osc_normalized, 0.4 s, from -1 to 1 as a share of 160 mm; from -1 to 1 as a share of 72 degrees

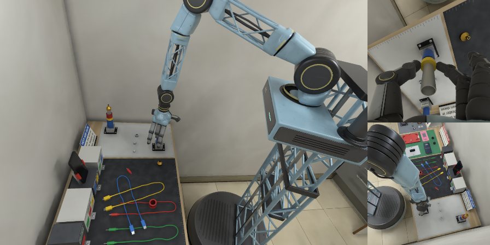R 625 -84 912, 1 0 -100, 7 100 0, 32, tips 0 -30 176, 30 95 177, 0 26 178, -30 94 177. Camera 399 788 1752, 9 -77 -63, -96 -24 16

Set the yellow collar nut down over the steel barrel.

[0.007, 0.000, -0.002, 0.005, 0.003, -0.641, 0.77, 0.000, 0.000, 0.000, 0.000, 0.000, 0.000, 0.000, 0.000, 0.000, 0.000, 0.000, 0.000]
